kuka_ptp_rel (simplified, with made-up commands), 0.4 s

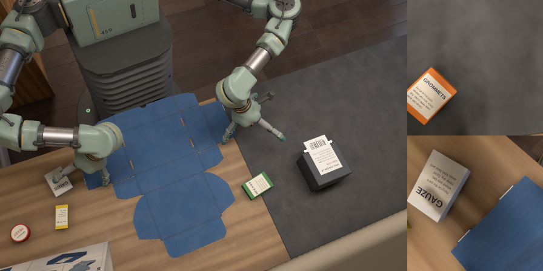R joints 102 38 -108 106 -130 128 103, 446 -270 884, -16 -39 -91, -17 92 -36, 142, tips 0 -82 146, 71 41 147, -71 41 146. L joints 99 39 -105 105 -144 114 56, 540 274 877, 22 36 -91, 84 40 36, 142, tips 0 109 127, 95 -55 129, -96 -55 129. Torso joints 276. Base. Camera 906 -172 2024, -33 23 -92, 44 90 6

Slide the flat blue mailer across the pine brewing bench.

R: PTP_REL {A1 -0.10, A2 -3.33, A3 -0.91, A4 -7.56, A5 0.58, A6 -1.16, A7 -5.03}
R: SET_middle({middle_x 0.6, middle_y 0.6, middle_z 1.1})
L: PTP_REL {A1 -0.28, A2 -0.99, A3 0.00, A4 -5.21, A5 0.70, A6 -1.19, A7 -2.40}
SET_base({forward -24.0, left 2.9, turn_left -1.10})
